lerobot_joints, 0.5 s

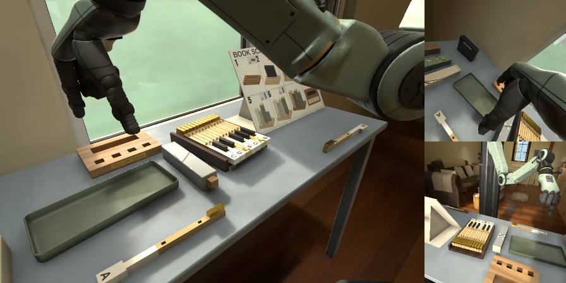R joints -36 30 97 -21 -95 28, 636 333 240, 0 0 -100, 100 0 0, 81, tips 20 -13 147, 20 121 150, 8 53 90, -14 48 80. Torso joints 675. Base. Camera 300 521 373, 49 -73 -47, -84 -55 -3
{"j1.pos": -36.1, "j2.pos": 30.1, "j3.pos": 97.1, "j4.pos": -20.9, "j5.pos": -95.4, "j6.pos": 28.1, "grip.pos": 70, "thumb_x.pos": 19.5, "thumb_y.pos": -13.0, "thumb_z.pos": 147.5, "index_x.pos": 19.7, "index_y.pos": 120.8, "index_z.pos": 149.7, "middle_x.pos": 7.7, "middle_y.pos": 52.7, "middle_z.pos": 90.0, "ring_x.pos": -13.7, "ring_y.pos": 48.5, "ring_z.pos": 80.0, "t1.pos": 675.0, "forward.pos": 0.0, "left.pos": 0.0, "turn_left.pos": 0.0}

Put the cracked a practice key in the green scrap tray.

{"j1.pos": -35.9, "j2.pos": 30.3, "j3.pos": 96.5, "j4.pos": -20.7, "j5.pos": -95.2, "j6.pos": 28.2, "grip.pos": 70, "thumb_x.pos": 19.3, "thumb_y.pos": -12.8, "thumb_z.pos": 147.6, "index_x.pos": 19.6, "index_y.pos": 125.1, "index_z.pos": 148.1, "middle_x.pos": 7.8, "middle_y.pos": 52.7, "middle_z.pos": 89.9, "ring_x.pos": -13.8, "ring_y.pos": 48.4, "ring_z.pos": 80.6, "t1.pos": 675.0, "forward.pos": 16.2, "left.pos": 0.0, "turn_left.pos": 0.0}
